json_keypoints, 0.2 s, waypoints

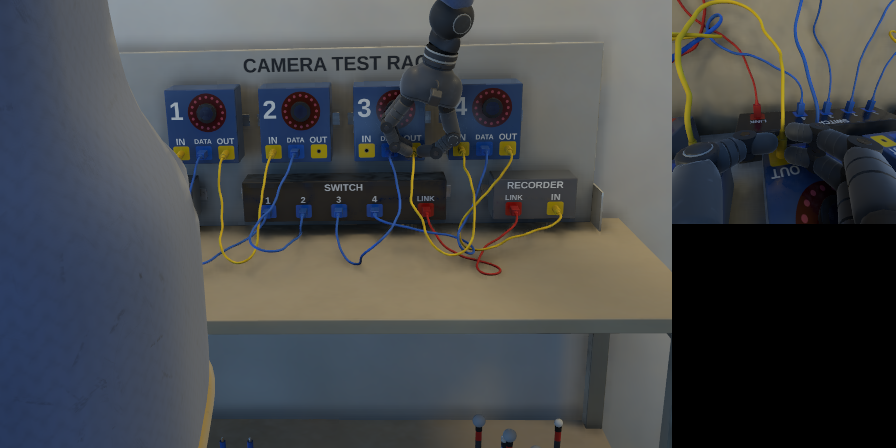R 939 -512 971, 22 23 -95, 12 96 25, 7, tips 0 -19 159, 15 11 160, -15 11 161. Camera -501 -284 1294, 95 -5 -30, -6 -100 -3
{"arm": {"points": [912.0, -538.6, 1084.4, 937.0, -524.6, 967.0, 940.1, -498.4, 974.0], "thumb": [0.0, -18.7, 158.5], "index": [15.2, 10.7, 159.9], "middle": [-15.2, 11.5, 160.6]}}

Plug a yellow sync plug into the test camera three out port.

{"arm": {"points": [912.1, -538.7, 1084.1, 937.3, -522.6, 967.3, 939.9, -500.7, 973.1], "thumb": [0.0, -14.7, 156.5], "index": [15.2, 8.7, 158.9], "middle": [-15.2, 8.5, 158.6]}}
